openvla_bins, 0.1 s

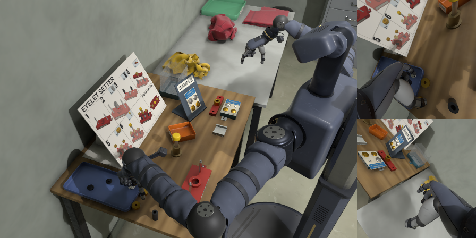R 365 -285 1633, 0 74 67, -100 0 0, 58, tips 15 -3 124, 15 96 125, 6 44 74, -10 41 66, -21 39 59. L -143 250 1173, 13 88 46, 46 36 -81, 48, tips 15 -3 124, 15 -89 125, 6 -44 74, -10 -40 66, -21 -39 60. Base. Camera 1004, 0 -75 -67

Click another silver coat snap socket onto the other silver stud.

128 128 128 128 128 128 152 128 128 128 128 128 128 128 128 128 128 128 128 128 128 128 125 128 128 128 128 128 129 128 128 128 128 128 128 128 128 128 128 128 128 128 128 128 128 128 128
